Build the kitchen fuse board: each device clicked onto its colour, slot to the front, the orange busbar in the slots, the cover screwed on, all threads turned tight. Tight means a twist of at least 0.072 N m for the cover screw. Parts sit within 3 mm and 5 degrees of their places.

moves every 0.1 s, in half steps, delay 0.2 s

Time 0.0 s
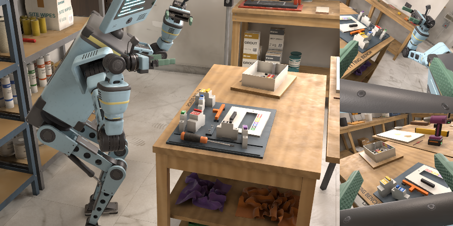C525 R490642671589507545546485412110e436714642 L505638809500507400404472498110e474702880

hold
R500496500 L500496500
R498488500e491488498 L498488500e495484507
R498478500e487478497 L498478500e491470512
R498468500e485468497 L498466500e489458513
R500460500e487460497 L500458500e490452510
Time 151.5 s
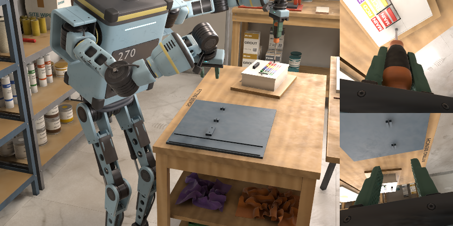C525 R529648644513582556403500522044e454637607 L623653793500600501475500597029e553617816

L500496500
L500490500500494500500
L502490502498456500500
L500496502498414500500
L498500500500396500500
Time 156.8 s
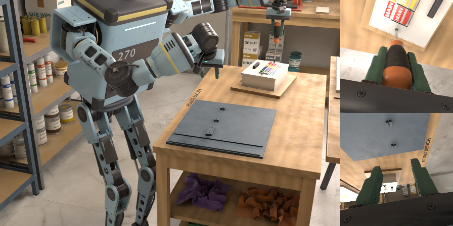C525 R529647644513582556403500522044e454637607 L623653793501600500414500550029e552617817

L502504498500604500500
L500504498500566500500
L500504500498526500500
hold
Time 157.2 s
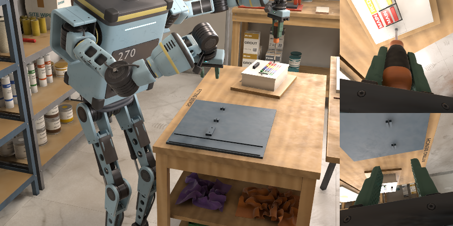C525 R529648644513582556403500522044e454637607 L623653793501600501470500596029e552617817

hold
L503496495500500502500
L503490495500492502500
L500490500498456500500
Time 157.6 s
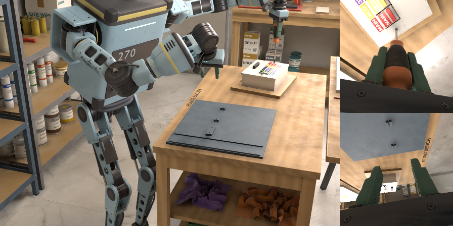C525 R529647644513582556403500522044e454637607 L623653793501600500475500597029e553618816

L497494503498416498500
L500498500500396500500
L500500498500390500500
L500502502498392500500
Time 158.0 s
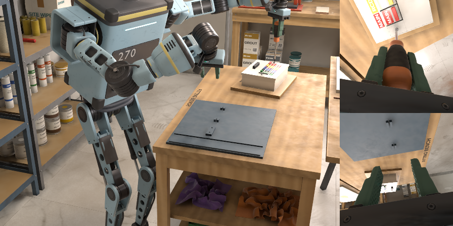C525 R529647644513582556403500522044e454637607 L623651793501600500438500579029e553618816

L499498504498392500500
L498500500498390500500
L502500498500390502500
L502500500500392502500
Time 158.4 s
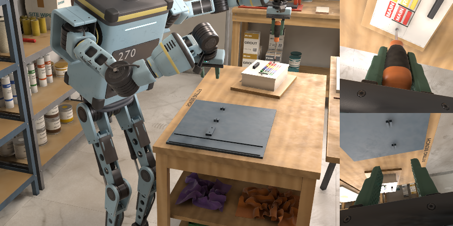C525 R530647644513582556403500522044e454637607 L623651793500600500400501510029e553618816

L500500498500392500500
L498498500500392500500
L498498500500392500500
L500500498500390500500
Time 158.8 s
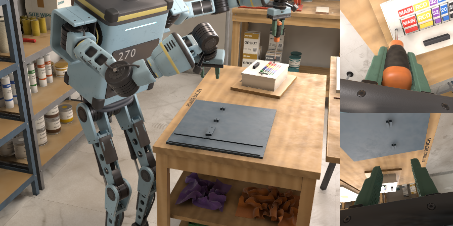C525 R530648644513582556403500522044e454637607 L623652792500600500424500435029e553618816

L500502498500392500500
L498500502498392500500
L498498502498392500500
L500498498500390500500
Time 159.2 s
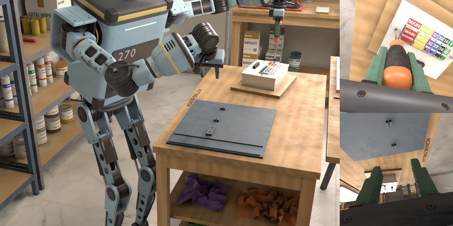C525 R530648644513582556403500522044e454637607 L623652792500600500504500400029e553618816

L499500496500390500500
L499500496500392500500
L500500502498392500500
L500502500498392500500
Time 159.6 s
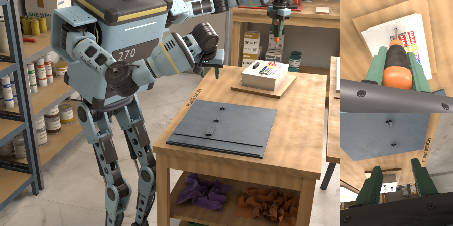C525 R530648644513582556403500522044e454637607 L623651792501600500568500427029e553618816

L502500502498392502500
L502500498500392502500
L500500498500398500500
L500506500500436500500
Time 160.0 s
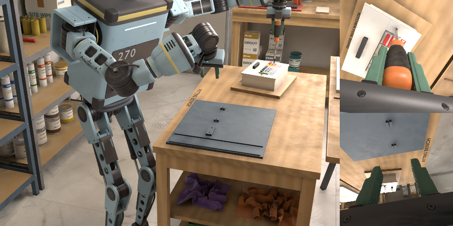C525 R529647644513582556403500522044e454637607 L623652792500600500600500498029e553619815

L500512502500482500500
L500512500500540500500
L498506498500586500500
L500506500500606500500
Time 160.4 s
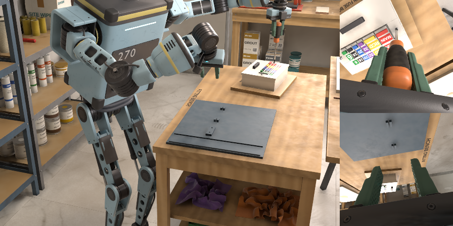C525 R529647644513582556403500522044e454637607 L623653792500600501595499531029e553618816

L498506500500612500500
L502506500500612502500
L502506500500610502500
L500506500500610500500
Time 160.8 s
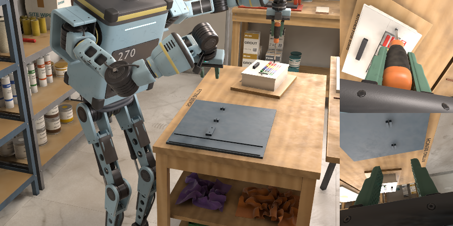C525 R529648644513582556403500522044e454637607 L623653792501600500585500448029e552618817

L500506500500610500500
L502504500500610500500
L502504500500610500500
L502504500500610500500
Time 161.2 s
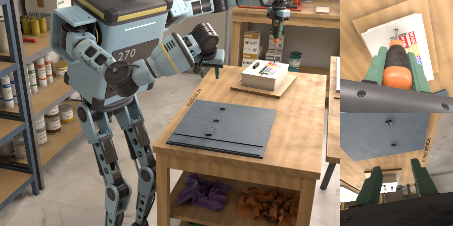C525 R529648644513582556403500522044e454637607 L623653792500600500522500402029e553618816

L502504500500610500500
L502504500500610500500
L502504500500610500500
L502504498500612500500
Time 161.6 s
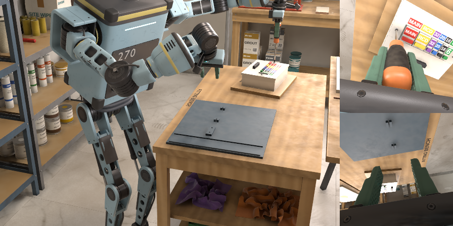C525 R529648644513582556403500522044e454637607 L623653793500600501445500416029e553618816

L502504498500612500500
L502504498500610500500
L502504500498610500500
L502504500498610500500
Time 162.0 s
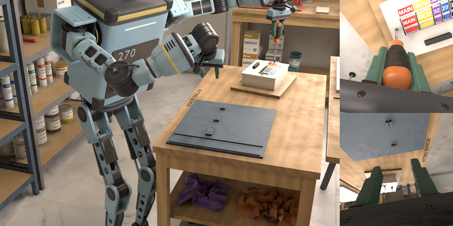C525 R529648644513582556403500522044e454637607 L623653792500600501402500482029e553618816

L502504498500610500500
L502504498500612500500
L502504498500612500500
L502504498500612500500
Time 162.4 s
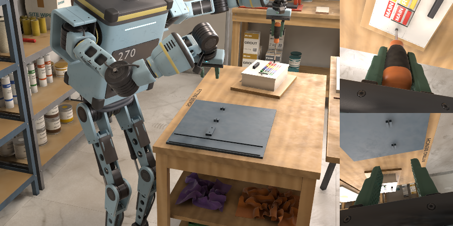C525 R529648644513582556403500522044e454637607 L623653792500600501419500558029e553619816

L500504498500604500500
L500504500498566500500
L500504500498526500500
hold
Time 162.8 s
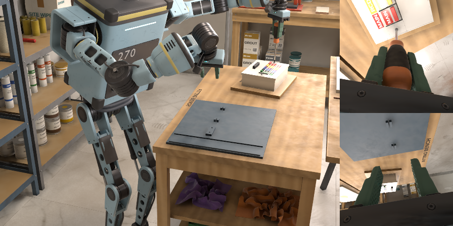C525 R529648644513582556403500522044e454637607 L623653792501600501471500596029e553618816

hold
L502496498
L503490497500494502500
L500490500498456500500
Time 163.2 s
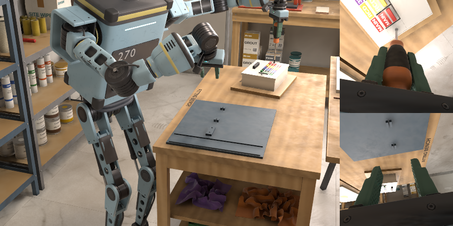C525 R529648644513582556403500522044e454637607 L623653792501600501475500597029e553618816

L500496502498416500500
L498498500500396500500
L498500498500392500500
L500498500500392500500
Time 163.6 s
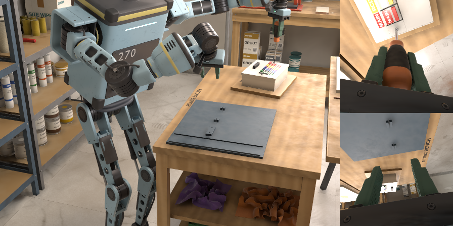C525 R529647644513582556403500522044e454637607 L623652792500600500431500572029e553619815

L500498502498390500500
L500500502498392500500
L498500500500390500500
L498500498500390500500
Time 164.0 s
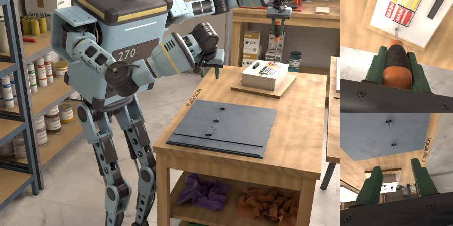C525 R530648644513582556403500522044e454637607 L623652793500600500401500510029e553619816

L498500498500390500500
L498500502498392500500
L500500502498392500500
L500500498500390500500
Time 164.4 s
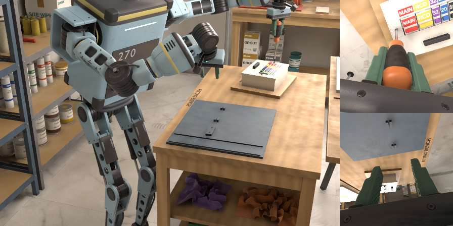C525 R530648644513582556403500522044e454637607 L623652792501600500424501435029e553618816

L501500496500392502500
L500500500498392502500
L500500502498390500500
L498498500500390500500
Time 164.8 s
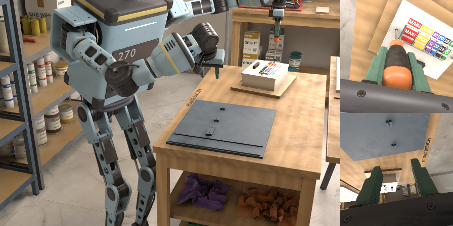C525 R530648644513582556403500522044e454637607 L623652792500600500503500400029e553619816

L498498498500392500500
L500500498500392500500
L500500498500390500500
L499500496500392500500
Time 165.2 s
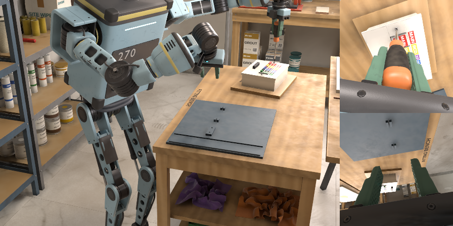C525 R529648644513582556403500522044e454637607 L623652792501600500575500434029e553618816

L500500502498392500500
L500500502498392500500
L502500502498398502500
L502508498500436502500
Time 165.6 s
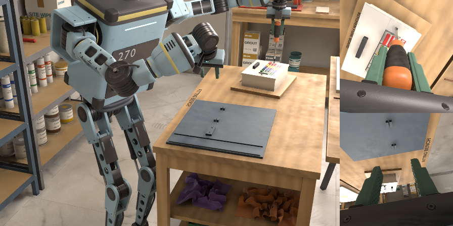C525 R530648644513582556403500522044e454637607 L623652792501600500600499498029e553618816

L500514498500484500500
L500510500500540500500
L498506500500584500500
L500506500500606500500
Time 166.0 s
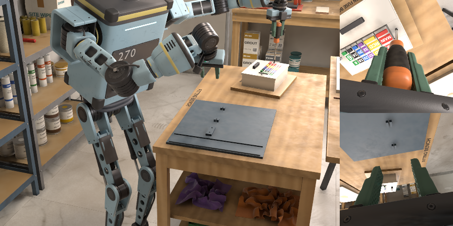C525 R530648644513582556403500522044e454637607 L623653792501600500595499531029e553619816

L500506500500610500500
L500506498502612500500
L500506498502612500500
L500504502500612500500
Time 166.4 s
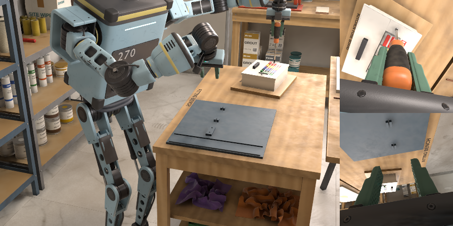C525 R529648644513582556403500522044e454637607 L623653792501600500586500448029e552618817

L502504500500610502500
L502504502500610500500
L502504500500610500500
L502504500500610500500
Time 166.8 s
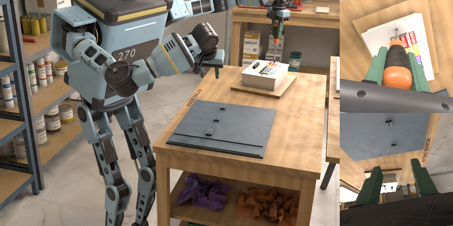C525 R529648644513582556403500522044e454637607 L623653792500600501531501405029e552618817

L502504500500610500500
L502504500500610500500
L502504500500612500500
L502504500500612500500
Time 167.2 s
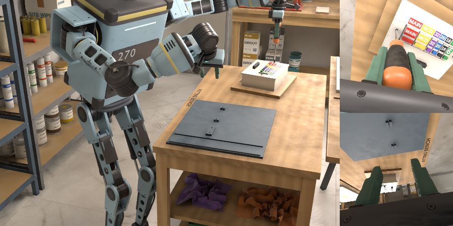C525 R529648644513582556403500522044e454637607 L623653793500600501453501412029e552618817

L502504498500610500500
L502504498500610500500
L502504498500610500500
L502504500498612500500
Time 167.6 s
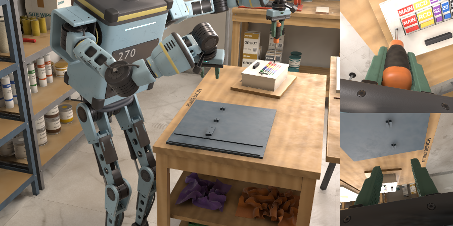C525 R529648644513582556403500522044e454637607 L623653793501600501402501482029e552618817

L504504499498610502500
L503504495500610502500
L501504496500610500500
L502504498498610500500
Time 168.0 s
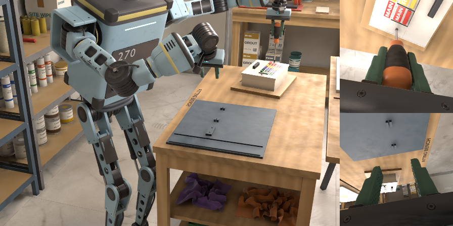C525 R529648644513582556403500522044e454637607 L624653792500600501419499559029e553620816

L500504498498604500500
L500504500498568500500
hold
hold
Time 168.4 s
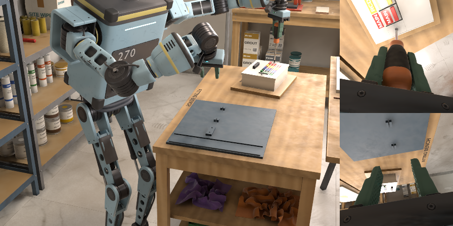C525 R529647644513582556403500522044e454637607 L623653792501600501471500596029e553619816

hold
L500496498
L499490496500494500500
L499490496500456500500
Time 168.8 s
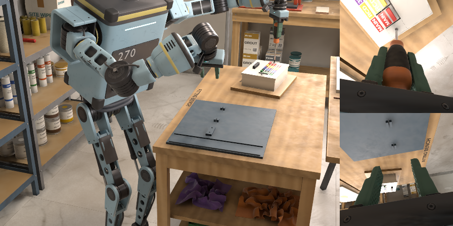C525 R530648644513582556403500522044e454637607 L624653792501600500475500597029e553619816

L498494502498416500500
L498498502498396500500
L500500500500392500500
R500500500 L504500499500392502500
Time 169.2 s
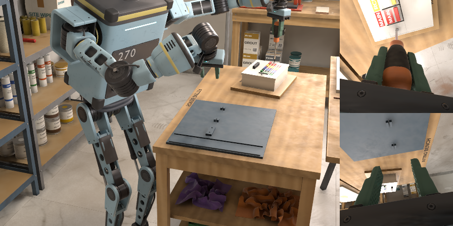C525 R529647644513582556403500522044e454637607 L623652792501600500431500572029e553619816

L500500502498390500500
L498500502498390500500
L498498500500392500500
L497500497500392500500
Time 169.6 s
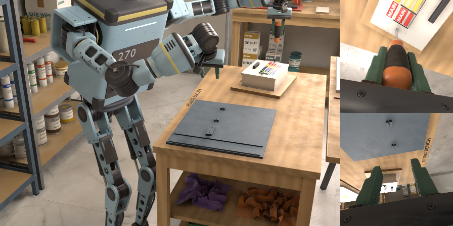C525 R530647644513582556403500522044e454637607 L623652793500600500400500500029e553619816

L498500498500392500500
L498500502498390500500
L500498502498390500500
L500500498500392500500
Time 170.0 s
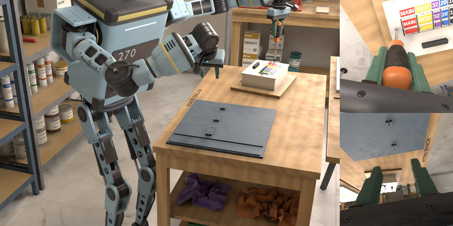C525 R530647644513582556403500522044e454637607 L623652793501600500438500421029e553619816

L502500498500392502500
L498500498500390500500
L498500500498392500500e497490505
L498498498500392500500
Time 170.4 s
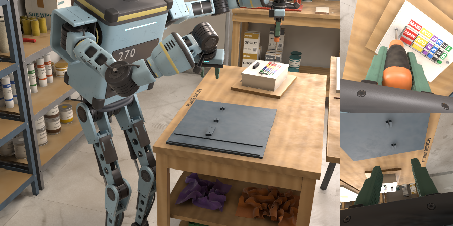C525 R530648644513582556403500522044e454637607 L623652792500600501514501401029e553619816

L500500498498390500500
L500502498500392500500
L500498500500392500500
L502498500498392502500
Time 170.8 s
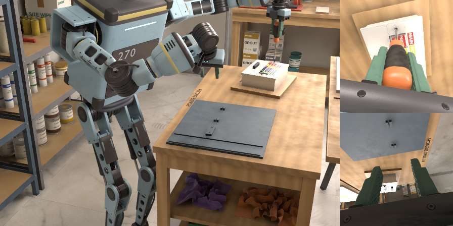C525 R530648644513582556403500522044e454637607 L623652792501600500575500434029e553618816

L500500500498390500500
L500502498500392500500e498496502
L500500500500398500500
L502506500498436500500
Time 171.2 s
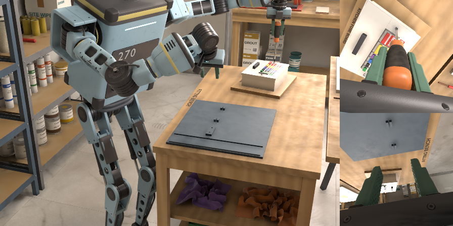C525 R530648644513582556403500522044e454637607 L623652792501600501599499517029e553619816

L500512500500484500500
L500512502500540500500
L498506500500584500500
L500506500500606500500
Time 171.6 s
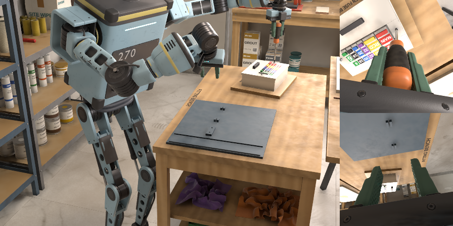C525 R529647644513582556403500522044e454637607 L623653792501600500599499515029e552618817

L502506500500610502500
L502506498502610502500
L502506500500610500500
L500506500500610500500
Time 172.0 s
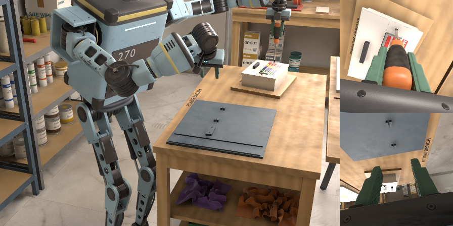C525 R529648644513582556403500522044e454637607 L623653792500600501585500448029e553619816

L502506500500612500500
L502506500500612500500
L502504500500612500500
L502504500500610500500
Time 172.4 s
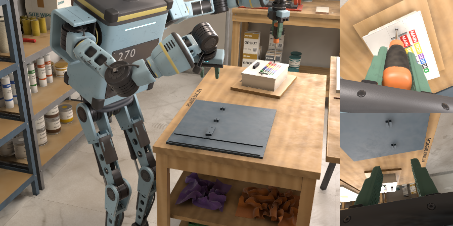C525 R529647644513582556403500522044e454637607 L623653792500600501521501402029e553619816

L502504500500610500500
L502504498500610500500
L504504501498612500500
L504504501498612500500
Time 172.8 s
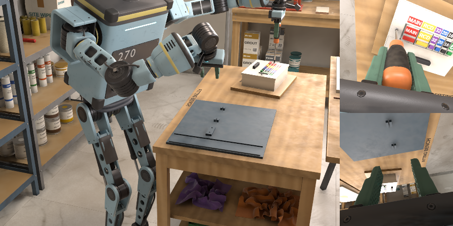C525 R529647644513582556403500522044e454637607 L623653792500600501445501417029e553619816

L503504497500610500500
L500504498500610498500
L500504500498610498500
L502504500498610500500
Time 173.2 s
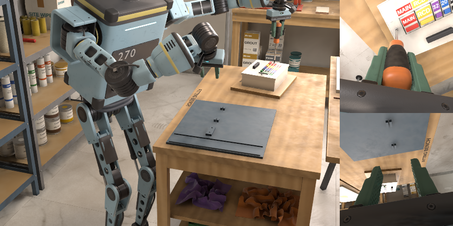C525 R529647644513582556403500522044e454637607 L623653793500600501402501482029e553618816

L505504497500610502500
L502504498500608500500
L501504496500608500500
L501504496500608500500
